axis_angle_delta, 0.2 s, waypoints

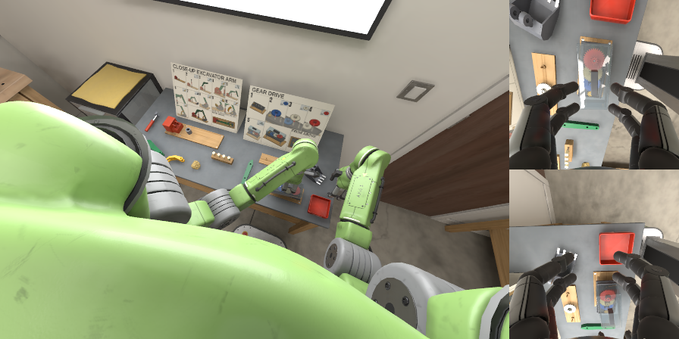R 444 -217 148, 0 1 -100, -100 -4 0, 58, tips 18 -37 147, 18 37 147, -18 37 147, -18 -37 147. L 390 -20 153, 0 1 -100, -99 -15 0, 46, tips 18 31 146, 18 -31 147, -18 -31 147, -18 31 147. Base. Camera 89 21 861, 39 16 -91, 38 -93 0

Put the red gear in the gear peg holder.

right position: 0.4 -1.3 0.1; rotation: -0.94 -0.32 -0.08 0.5; gripper: 5.7; index: 0.0 0.0 0.0; ring: 0.0 0.0 0.0
left position: 0.0 -0.7 -0.9; rotation: -0.70 0.40 0.59 0.8; gripper: 4.5; thumb: 0.0 -0.1 0.0; index: 0.0 0.1 -0.1; middle: 0.0 0.0 0.0; ring: 0.0 -0.1 0.0
base: 0.0 0.0 0.0
